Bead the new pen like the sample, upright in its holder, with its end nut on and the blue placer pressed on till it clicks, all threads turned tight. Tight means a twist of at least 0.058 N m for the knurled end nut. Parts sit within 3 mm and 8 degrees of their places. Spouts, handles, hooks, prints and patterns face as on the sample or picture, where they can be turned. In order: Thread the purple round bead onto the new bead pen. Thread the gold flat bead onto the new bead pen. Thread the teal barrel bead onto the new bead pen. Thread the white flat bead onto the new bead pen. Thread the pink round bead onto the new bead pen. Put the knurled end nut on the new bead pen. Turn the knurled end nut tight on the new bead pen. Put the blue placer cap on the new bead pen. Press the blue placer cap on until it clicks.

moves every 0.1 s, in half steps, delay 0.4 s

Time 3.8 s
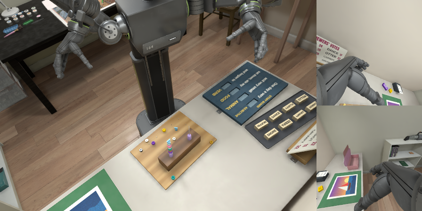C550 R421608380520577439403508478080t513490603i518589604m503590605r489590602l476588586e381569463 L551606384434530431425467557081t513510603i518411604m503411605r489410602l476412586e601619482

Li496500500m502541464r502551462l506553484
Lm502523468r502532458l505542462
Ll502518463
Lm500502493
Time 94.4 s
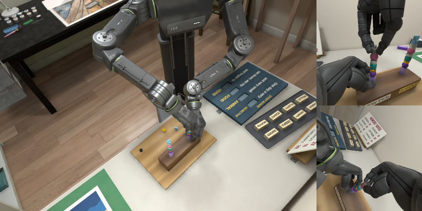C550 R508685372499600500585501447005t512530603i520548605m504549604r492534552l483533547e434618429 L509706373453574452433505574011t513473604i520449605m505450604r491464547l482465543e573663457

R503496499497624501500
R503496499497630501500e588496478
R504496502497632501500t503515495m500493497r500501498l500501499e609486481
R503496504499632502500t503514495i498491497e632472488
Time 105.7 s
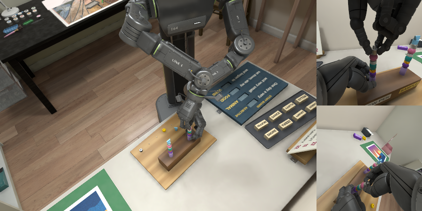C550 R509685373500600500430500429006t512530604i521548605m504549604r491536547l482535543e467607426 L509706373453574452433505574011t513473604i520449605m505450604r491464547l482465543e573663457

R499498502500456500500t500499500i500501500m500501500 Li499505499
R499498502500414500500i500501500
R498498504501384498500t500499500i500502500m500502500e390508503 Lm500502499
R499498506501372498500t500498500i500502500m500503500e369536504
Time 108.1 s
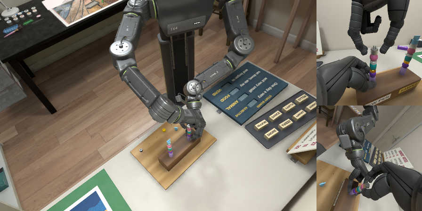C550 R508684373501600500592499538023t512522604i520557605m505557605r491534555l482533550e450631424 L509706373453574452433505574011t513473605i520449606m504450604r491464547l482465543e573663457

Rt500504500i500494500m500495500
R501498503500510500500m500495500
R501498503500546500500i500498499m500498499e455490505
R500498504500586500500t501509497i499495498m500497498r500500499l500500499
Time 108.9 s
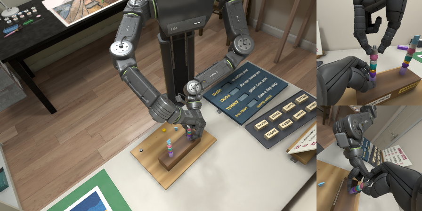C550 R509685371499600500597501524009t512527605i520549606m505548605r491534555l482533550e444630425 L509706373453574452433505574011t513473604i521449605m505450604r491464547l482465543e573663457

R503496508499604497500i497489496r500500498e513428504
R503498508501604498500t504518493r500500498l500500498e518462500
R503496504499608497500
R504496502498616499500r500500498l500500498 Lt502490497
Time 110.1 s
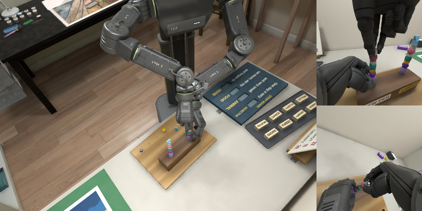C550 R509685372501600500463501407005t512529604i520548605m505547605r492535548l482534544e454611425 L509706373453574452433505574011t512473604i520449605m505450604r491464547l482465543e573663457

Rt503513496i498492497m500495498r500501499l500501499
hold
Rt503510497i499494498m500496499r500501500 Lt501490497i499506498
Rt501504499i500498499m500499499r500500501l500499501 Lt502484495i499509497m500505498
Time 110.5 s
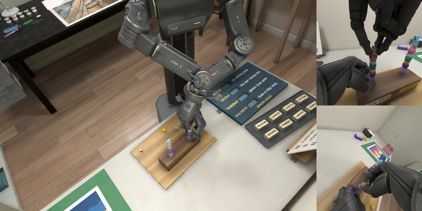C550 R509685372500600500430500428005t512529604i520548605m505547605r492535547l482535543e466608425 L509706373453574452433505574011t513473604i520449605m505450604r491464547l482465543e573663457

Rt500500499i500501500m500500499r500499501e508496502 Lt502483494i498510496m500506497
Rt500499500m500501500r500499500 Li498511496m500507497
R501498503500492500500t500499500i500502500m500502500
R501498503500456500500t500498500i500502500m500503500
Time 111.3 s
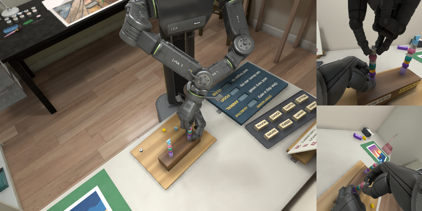C550 R509685372500600500440500420012t512526604i520551606m506550605r492535547l481534544e466606426 L509706373453574452433505574010t512473604i520449605m505450604r491464547l482465543e573663457

R499498502499370497500r500500503l500500503e393542515
R498498504499376497500r500500502l500500501
R499496502499382497500r500500502l500500501
R498496499498388499500l500499502
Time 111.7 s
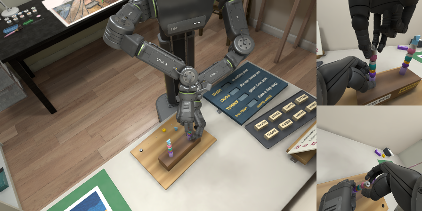C550 R509685373499600501511501401022t512522604i520557606m506557605r492533552l482533548e447608427 L509706373453574452433505574010t512473604i520449605m505450604r491464547l482465543e573663457

R501496498499394497500l500500501
R501496498499394497500r500500501l500500501e494568495
R500498500500386496500
R502498501499376497500
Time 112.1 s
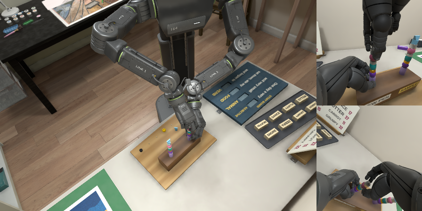C550 R508685373498600501572502431022t512522604i520557606m506557605r492533554l482533550e435614429 L509706373453574452433505574010t512473604i520449605m505450604r491464547l482465543e573663457

R503498504499370497500
R505498504500378496500
R504498506500414496500e591524481
hold
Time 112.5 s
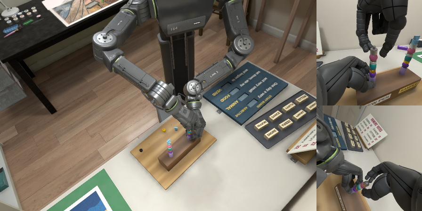C550 R508685372498600501598502482022t512522604i520557606m506557605r492533555l482533550e436626427 L509706373453574452433505574010t512473604i520449605m505450604r491464547l482465543e573663457

hold
hold
Lt503483494
Rt501503500i500495499m500497500
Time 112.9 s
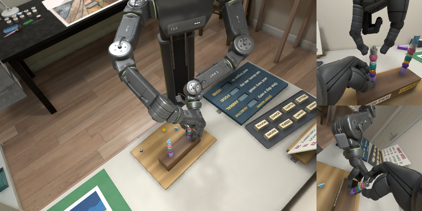C550 R509685372501600500593499538022t512522604i520557606m506557605r492533555l482533550e450632424 L509706373453574452433505574010t512473604i520449605m505450604r491464547l482465543e573663457

Rt501504500i500493499m500496500
Rt500504500m500496500
R501498503499502502500t500504500i500496500m500496500
Rt500503500i500496500m500496500
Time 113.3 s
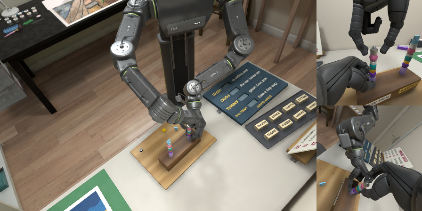C550 R508685372501600500592499538019t512523604i520555605m506555605r492533555l482533550e450632424 L509706373453574452433505574010t512473604i520449605m505450604r491464547l482465543e573663457

Rt500504500m500496500
R500498504500502500500t500501500i499500500m499500500
Rt501510497i499496498m499497498r500501499l500500499
R500498504500502500500t502518493i498492497m499493496r500500498l500500498
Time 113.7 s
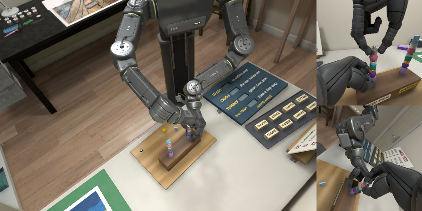C550 R508685372500600500593500537011t513527604i520550605m506551605r492533555l482533550e450631424 L509706373453574452433505574010t512473604i520449605m505450604r491464547l482465543e573663457

R501498503500502500500t502522491i498489496m500490495r500500497l501500498
R503498504500510500500l501500498
R501498503500540500500i498488496m500490496r500500498l501500498
R500498504499574502500r500500498l500500498e429478515
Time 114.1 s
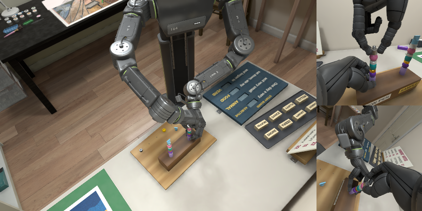C550 R508685372500600500593500536007t513529604i520549605m505550604r492534554l482533549e450631424 L509706373453574452433505574010t512473604i520449605m505450604r491464547l482465543e573663457

R498498504500596500500r500500498l500500498
R499496506498606499500i497491496m499489495r500500498l500500498
R502498505498608499500e451440519
R504496506498606499500t507520491r500501498l500501498
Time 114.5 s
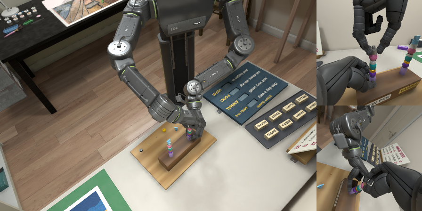C550 R508685372499600500598501517006t511530604i521547605m505550605r492534551l482533547e444630425 L509706373453574452433505574010t513473604i520449605m505450604r491464547l482465543e573663457

R504496506499604497500
R504496506501602498500e512446503
R503496504501604498500e520478496
R502496501498608499500t508519492r499501499l500501499
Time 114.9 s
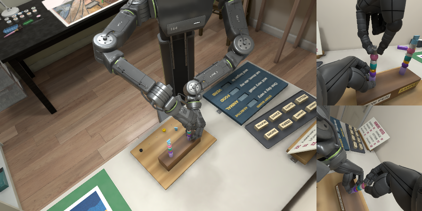C550 R508685372499600500586501449004t508531603i519546604m504550605r492534549l482534544e434620428 L509706373453574452433505574010t512472604i520449605m505450604r491464547l482465543e573663457

R503496499496610498500 Lt505481493i498512495m500508496
R504496500496610498500 Lt505483494i498511496m500507497
R504496502498610499500e573496482 Lt505481493i497512495m500509496
R503496504499602502500e583488484 Lt505483495i497511496m500507497
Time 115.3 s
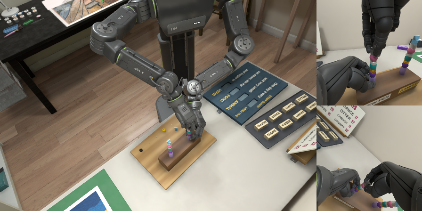C550 R508685373499600501548502412005t510531603i520547605m504550605r492535548l482535543e436613428 L509706373453574452433505574010t511472604i520449605m505450604r491464547l482465543e573663457

R501496503499572502500 Lt505483494
R501496503499540502500 Lt505482494m500508497
Lt505479492i498513495m499509496
Lt505476490i498514494m499510495
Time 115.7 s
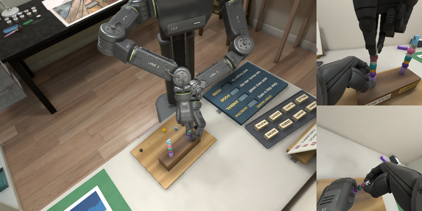C550 R509685373501600500486500401005t511531603i520547605m504549605r491535547l482535543e447613426 L509706373453574452433505574010t512472604i520449605m505450604r491464547l482465543e573663457

hold
R501498503502504501500
R501498503502522501500i498489496r500501499e526498497
R501498503502544501500e553490496
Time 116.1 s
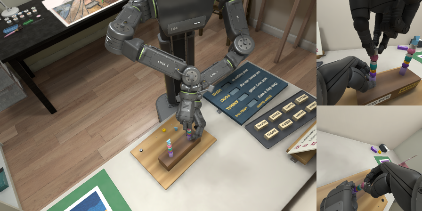C550 R509685373500600499470500405005t511531603i520547605m504549605r491535547l482535543e451612425 L509706373453574452433505574010t512472604i521449605m505450604r491464547l482465543e573663457

R503498504500562500500e573478500
R503498504500566500500e579478502
R503496504499548502500 Lt505478491
hold
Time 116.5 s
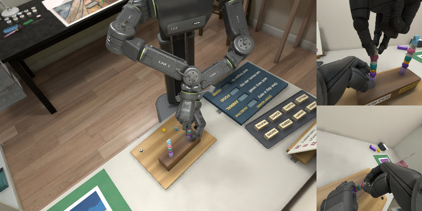C550 R508685373500600500455500411005t511531603i520547605m504549605r491536547l482535543e454612425 L509706373453574452433505574010t512472604i521449605m505450604r491464547l482465543e573663457

hold
hold
hold
hold
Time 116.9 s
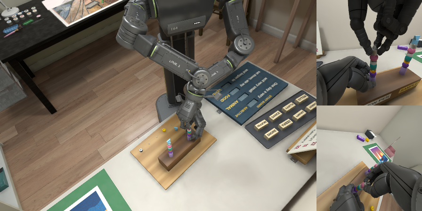C550 R509685373500600500434500425005t511531603i520547605m504549605r491536547l482535543e464609425 L509706373453574452433505574010t512472604i521450605m505450604r491464547l482465543e573663457

R501498503500524500500e528500502
R499498502500546500500e556498504
R502498501500564500500e581492512
R502496501500564500500e590490516
R504496502500546500500 Lt506478492i497513495
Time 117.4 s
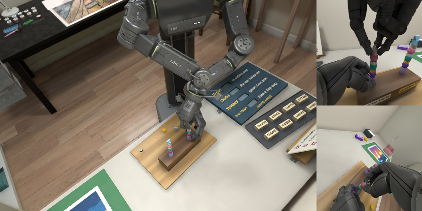C550 R509685373500600500433500425005t511531603i520547605m504549605r491536547l482535543e465608425 L509706373453574452433505574010t512472604i521450605m505450604r491464547l482465543e573663457

R501496503500524500500
hold
R499498502500502500500
Lt506479492i497512495m500509496
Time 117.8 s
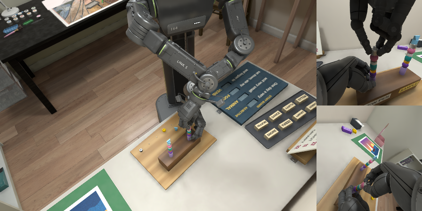C550 R509685373500600500412500453005t511531603i520547605m504549605r491536547l482535543e478606427 L509706373453574452433505574010t512473604i521450605m505450604r491464547l482465543e573663457

Lt506480492
Rt505515494i498492496m500492496 Lm500508496
Rt502505499i499497499m500497499
Rt500499500i500501500m500501500
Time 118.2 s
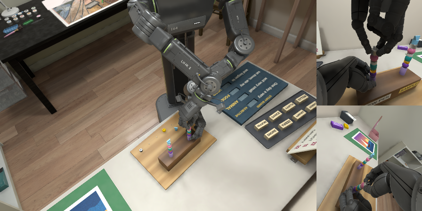C550 R509685372500600500409500459005t511531603i520547605m504549605r491536547l482535543e479607428 L509706373453574452433505574010t512473604i521450605m505451604r491464547l482465543e573663457

R500496504500498500500t500499500i500501500m500501500 Lt505479492m499509495
R500498504500490500500t500499500i500502500m500502500 Lt505478491i498513495
R498498504500454500500t501498500i500503500m500502500
R498500504500412500500t501495500i500507500m500505500r500499501l500499501e421480493 Lt505480492i498511495m500507496
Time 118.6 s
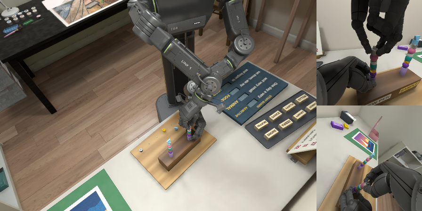C550 R509685372500600500409500459007t511529604i520547605m504550605r491536547l482535543e479607427 L509706373453574452433505574010t513473604i520449605m505451604r491464547l482465543e573663457

R498498504500380500500t501494500i500509500r500497503l500500502 Lt504478491i498512495m501508496
R498498504501368498500i500506500m501503500r500500504l500499503e363508490
R500498504501364498500i500502500r500499503l501497504e346540493 Li498513495
R498498504499364497500m501501500r500500505l501498504e345562499 Lt502476490i497514494m499509495
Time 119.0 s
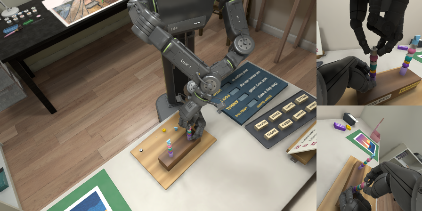C550 R509685372500600500416500446012t511527604i520551605m504552605r491536547l482535543e474604427 L509706373453574452433505574010t514473604i520450605m504451604r491464547l482465543e573663457

R497498501499364497500l500500503
R496498500499366497500r500500503l500500502 Lt503475490m499510495
R497498501499374497500r500500502
R499496502499386497500l501500501
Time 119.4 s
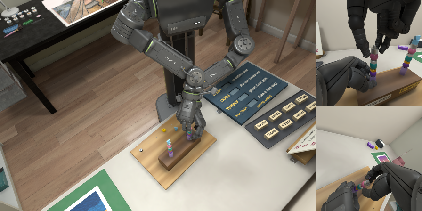C550 R509685373499600501478501402022t512522604i520557605m505556605r492534551l482533547e450608426 L509706373453574452433505574010t515473604i520449605m506451604r491464547l482465543e573663457

R501496498497392496500
R501496498499392497500e477590498
R499498497499388497500
R497500501501380498500
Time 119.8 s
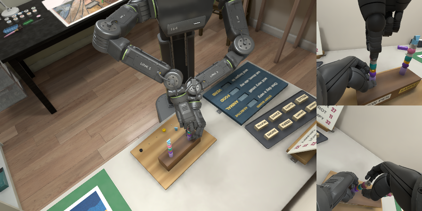C550 R509685373499600501560502420023t512522604i520557605m506557605r492534555l482533549e436612429 L509706373453574452433505574010t514473604i519449605m504451603r491464547l482465543e573663457

R499500502500378496500 Lt502475489
R503498504500410496500
R505498504500452496500
hold
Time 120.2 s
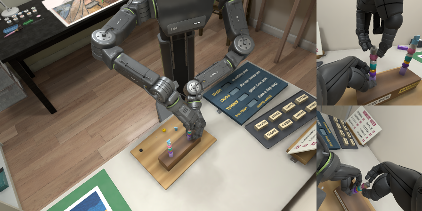C550 R508685372498600501594502465023t512522604i520557605m506557605r492534555l482533550e435627428 L509706373453574452433505574010t514473604i519449605m504451603r491464547l482465543e573663457

hold
hold
R502498501t501501500i500498500m500498500
R503500499t501503500i499499500
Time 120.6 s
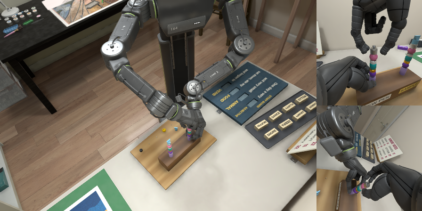C550 R509685372501600501599499512023t512522604i520557605m506557605r492534555l482533550e442632426 L509706373453574452433505574010t513472604i519449605m504451604r491464547l482465543e573663457

Rt501511498i499495499m500494498r500500498l500500499
Rt500500501i499500500m500499500r500500501l500500501
R501498503t501507498i500496499m500496498r500500499l500500499
Rt500495501i501501501m500502501r500500501l500500501
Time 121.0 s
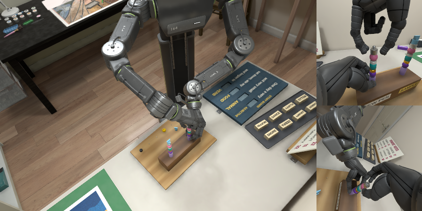C550 R509685372500600501599499513020t512523604i520556605m506556605r492534555l482533550e442632426 L509706373453574452433505574010t513472604i519449605m504450604r491464547l482465543e573663457

Rt500497501m500502501
Ri500500501m500500501
Ri500495500m500496500
R498496504i500494500m500495500
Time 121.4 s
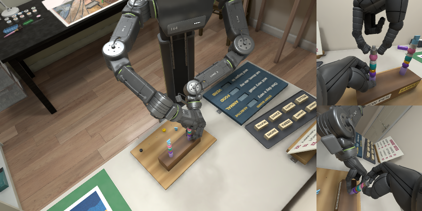C550 R509685372500600501599500513012t513528603i520553604m506552604r492534555l482533549e442632426 L509706373453574452433505574010t513472604i519449605m504450604r491464547l482465543e573663457

Ri500494500m500495500
R499496502499502502500t500505499i499498499m500499500
R501498503t501515496i499495498m499496498r500500498l500500498
Rt502522492i498492496m499492495
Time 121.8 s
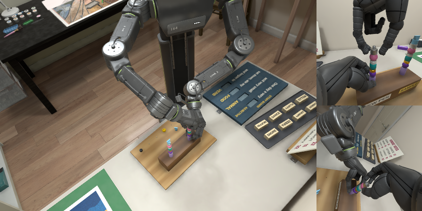C550 R509685372500600501599500512015t513524605i520552606m506551605r492534555l482533550e442632426 L509706373453574452433505574010t513472604i519449605m504450604r491464547l482465543e573663457

R503498504500502500500t502522491i498489495m499490494r500500497l501500498 Lt502476490
R501498503500506500500t502520492i498488495m500489495l501500498
R501496503500530500500r500500498
R500496504498556499500r500500498l500500498
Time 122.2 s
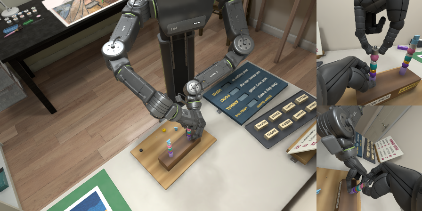C550 R508685372500600500599500512008t513528604i520548605m505549605r492534555l482533549e442632426 L509706373453574452433505574010t513472604i519449605m504450604r491464547l482465543e573663457

R500496504498576499500m499490495r500500498l500500498e448466515
R500498504498584499500
R500496504500586500500i497491496r500500498l500501498
R502496505501586498500 Lt502480492i498513495m500509496
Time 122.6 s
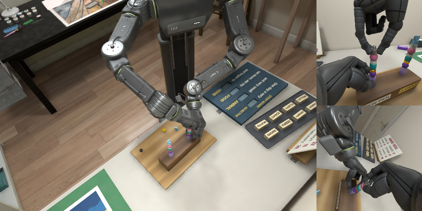C550 R509685372500600500600500502006t513529604i521547604m506549605r492534552l482533547e438631427 L509706373453574452433505574010t513472604i519449605m504450604r491464547l482465543e573663457

R503496504501586498500t507520492m499489494r500501498l500501498 Lt502484495i499511497m500507497r500500499
R505496504501580498500 Lt503482493i499512496m500508496
R503496504500558500500 Lt504480492i498513495m500510495
Rt509520492i498493497m498488494r500501499l500501499 Lt505479492i497514494m500511495
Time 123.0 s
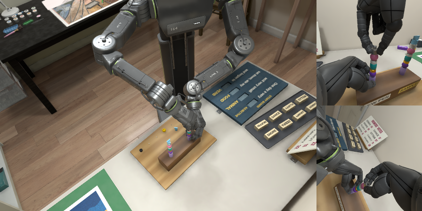C550 R508685372499600500589501454005t509530603i520546604m506549605r492533550l482534545e432622429 L509706373453574452433505574010t511472604i519449605m504450604r491464547l482465543e573663457

Lt505480492
Rt510520491m498487493 Lt505479492m500511494
hold
Rt511520492r499501499
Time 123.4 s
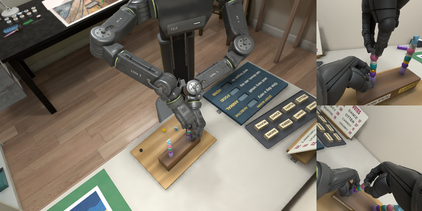C550 R508685372500600500563500422005t508530603i520545604m507550605r492534548l482534543e433617429 L509706373453574452433505574009t510471604i521449606m505450604r491464547l482465543e573663457

Lt507480492
R504496502e504492500
R504494502
hold
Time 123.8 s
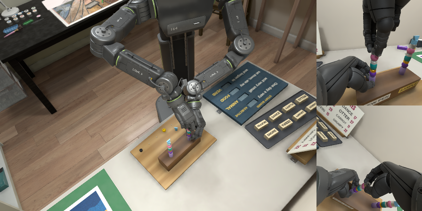C550 R508685372500600500561500421005t509530603i519546604m505550605r492535547l482535543e433617429 L509706373453574452433505574009t510471604i520449606m505449604r491464547l482465543e573663457

Rt511521492i499492497
R501496503 Lt508479492i497515494m499512494
hold
hold
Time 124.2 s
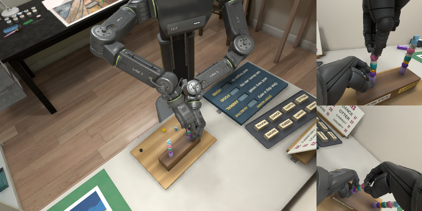C550 R509685372500600500561500421005t509529603i519546604m505549605r491536547l482535543e434616429 L509706373453574452433505574009t510471604i520449606m505449604r491464547l482465543e573663457

R501496503500524500500t511520491i497490496 Li497515493
R501496503500548500500
R503496504498566499500
R504496502497566501500t505520491m499484493
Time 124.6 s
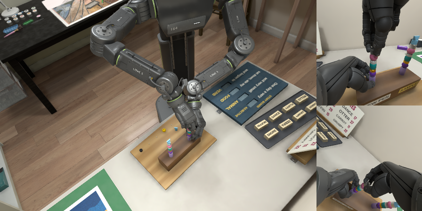C550 R508685372500600500561500421005t511530604i521546605m505550605r491536547l482535543e434616429 L509706373453574452433505574009t511471604i520449606m505450604r491464547l482465543e573663457

R501498503497548501500t495513494i498493497m499493497 Li497513495m500509496
Rt495514494i498491496m499492497
R497498505500508500500t496513494
Ri498490496 Li498511495m499507496
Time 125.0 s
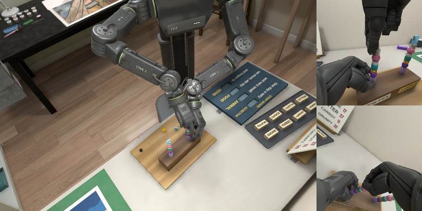C550 R509684372500600500538500408000t520537601i520544604m505546603r491536547l482535543e437615428 L509706373453574452433505574010t513474605i520451605m505451603r491464547l482465543e573663457

Rt497511495 Lt505477491
Rt497508497i498491497m500493497 Lt505478492i499511496m500507497
R497492505t497507497 Lm500507497
R497484505t497506498i498492497m500494497 Lt505476490i499512495
